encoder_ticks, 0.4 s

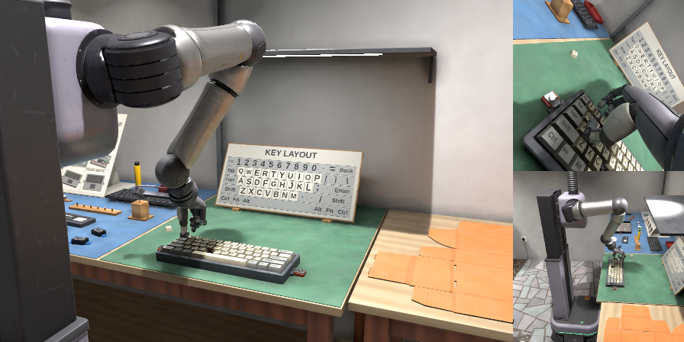R joints 105 9 24 130 -162 -63 150, 354 -46 40, 0 0 -100, 99 11 0, 13, tips 14 22 91, 14 58 92, 6 36 60, -9 34 53. Torso joints 807. Base. Camera -497 -587 421, 89 39 -22, 40 -92 -1
3247,2151,2321,3530,200,1335,3751,13,14,22,91,14,58,92,6,36,60,-9,34,53,807,0,0,2048

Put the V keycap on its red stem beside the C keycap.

3274,2047,2358,3324,178,1611,3606,13,14,21,91,14,57,92,6,37,61,-9,34,55,806,0,0,2048
